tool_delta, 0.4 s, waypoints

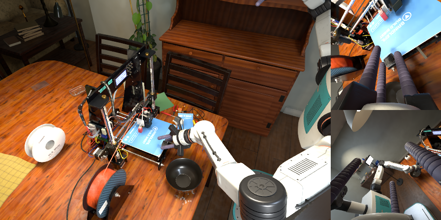R 337 254 934, -58 7 -81, -81 -2 58, 116. L -14 855 652, -70 64 31, 64 38 67, 39. Camera 1003, 0 70 71, 100 0 0

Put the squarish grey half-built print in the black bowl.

R500500501500500500500 L376485425489465492483
